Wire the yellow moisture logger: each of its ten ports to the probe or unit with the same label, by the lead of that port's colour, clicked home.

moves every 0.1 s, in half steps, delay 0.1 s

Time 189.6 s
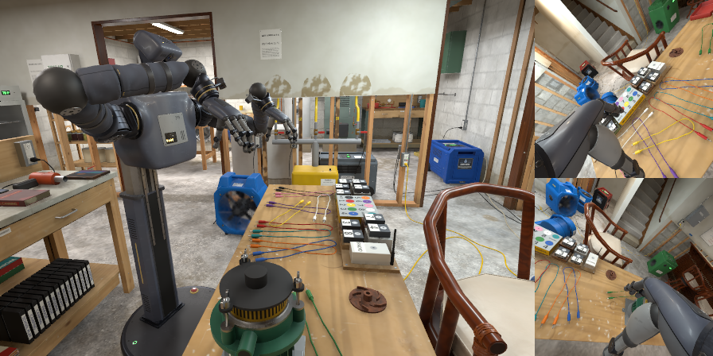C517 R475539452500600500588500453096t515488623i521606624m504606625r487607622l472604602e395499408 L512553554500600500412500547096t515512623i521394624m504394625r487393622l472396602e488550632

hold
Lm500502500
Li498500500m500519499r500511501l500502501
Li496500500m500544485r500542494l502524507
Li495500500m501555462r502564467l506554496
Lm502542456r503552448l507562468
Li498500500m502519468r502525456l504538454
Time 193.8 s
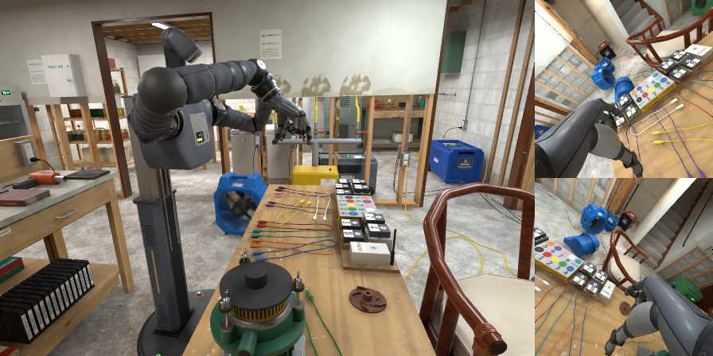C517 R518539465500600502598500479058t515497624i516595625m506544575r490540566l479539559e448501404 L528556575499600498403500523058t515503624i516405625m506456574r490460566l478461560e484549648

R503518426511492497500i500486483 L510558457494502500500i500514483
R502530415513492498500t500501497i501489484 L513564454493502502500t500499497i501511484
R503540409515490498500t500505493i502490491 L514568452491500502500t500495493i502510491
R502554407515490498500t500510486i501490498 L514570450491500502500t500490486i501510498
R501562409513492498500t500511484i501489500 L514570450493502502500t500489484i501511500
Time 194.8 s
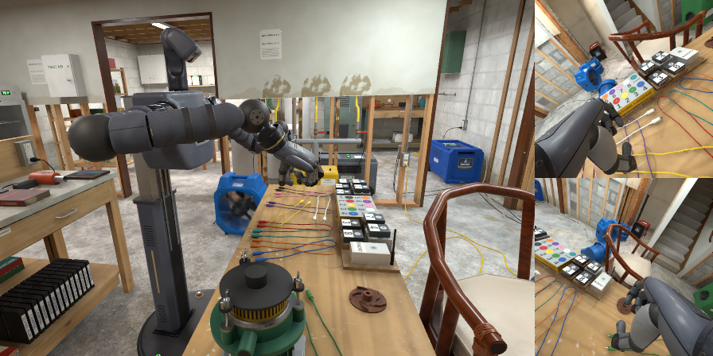C517 R520562424501596527600500494017t517523607i517566608m506544575r490540566l479539559e417521392 L535593548495599484403500525016t517477607i517434608m506456574r490460566l478461560e483573632

R501514490t501502500i500500501m500499500r500501500l500500501 L513568449491502502500t501498500i500500501m500500501r500500499l501500500
R501504498500500500500t501502501i500503502m500500501l500500501 L514568452491502502500t501498501i500497502m500500501
R500500500t500500501r500500501 L513568454493500502500t500500501r500500501l500500501
L510564457493500502500
Rt500501500 L511560462494500500500t500499500
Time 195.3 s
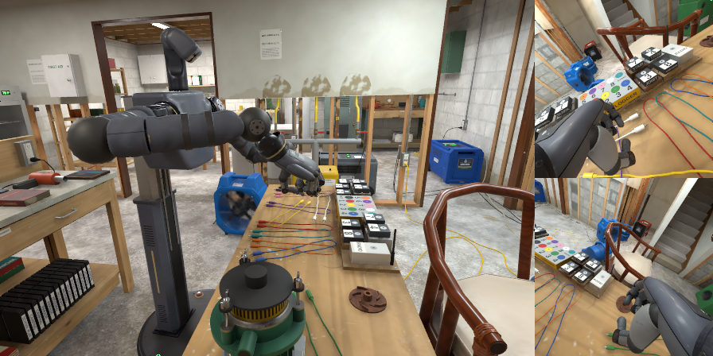C517 R520565422501596527600500494012t517528606i518566608m506544574r490540566l479539560e417522392 L539614533493597477403499526012t517472606i518434608m506457574r490460566l479461559e480584620

L509552469494500500500
L506540479
L503526488498500499500
L501514496
hold
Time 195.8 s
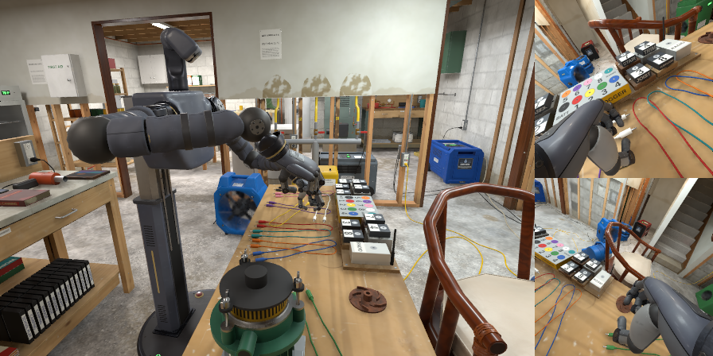C517 R520565422501596527600500494012t517528606i518566608m506544574r490540566l479539560e417522392 L541624528493596474404500526012t517472606i518434608m506457574r490460566l479461560e479588616

hold
L500500500
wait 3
L504506501
L508512502
L513516504
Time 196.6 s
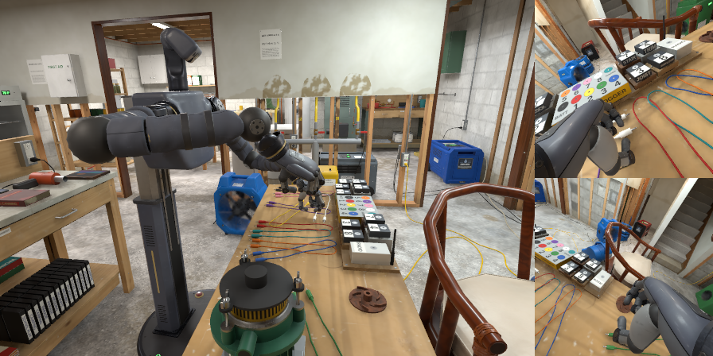C517 R520565422501596527600500494012t517528606i518566608m506544574r490540566l479539560e417522392 L542625528493596474403500526011t517472606i518434608m506457574r490460566l479461560e478588615

L520518504
L518522503
L510524503
L501520502
L498516501
